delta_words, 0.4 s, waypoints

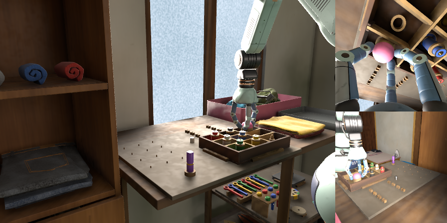R 292 292 1009, 0 100 1, -84 0 -55, 34, tips 0 -46 149, 13 7 147, -13 7 147. Base. Camera 366, 0 23 97, 100 2 0

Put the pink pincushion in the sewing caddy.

R left 2 down 5 close 15t500504500i499498499m500498499
